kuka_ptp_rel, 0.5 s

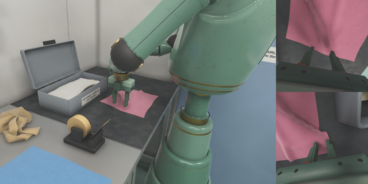R joints 22 7 -31 69 48 -102 -28, 418 -146 13, -1 0 -100, 100 -7 -1, 24. L joints 41 17 -84 84 69 -91 3, 337 48 32, 0 -1 -100, -100 7 0, 48. Torso joints 531. Base. Camera 57 779 455, 24 -88 -42, -95 -30 9

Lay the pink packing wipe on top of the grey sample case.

R: PTP_REL {A1 0.02, A2 -0.01, A3 -0.01, A4 -0.05, A5 -0.01, A6 0.02, A7 -0.01}
R: GRIP(24.1)
L: PTP_REL {A1 1.64, A2 -2.79, A3 0.24, A4 -5.06, A5 1.24, A6 1.22, A7 -7.06}
L: GRIP(36.8)
